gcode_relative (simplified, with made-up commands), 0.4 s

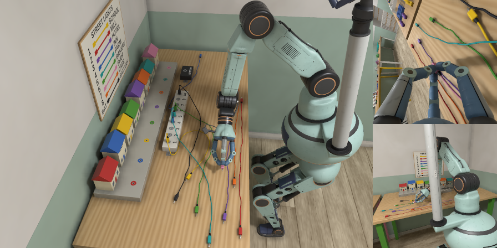R 313 277 822, -2 82 -58, 2 -58 -82, 3, tips 0 -5 144, 11 4 146, -11 3 146. Base. Camera 329 1078 1790, 11 -71 -69, -99 -13 -2

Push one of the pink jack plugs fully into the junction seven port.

G91 G1 X25.1 Y-64.5 Z22.1 A-9.0 B2.1 C-3.5 S0.0
M100 (index) -1.8 -1.0 -1.1
M100 (middle) 1.0 -1.0 -1.0
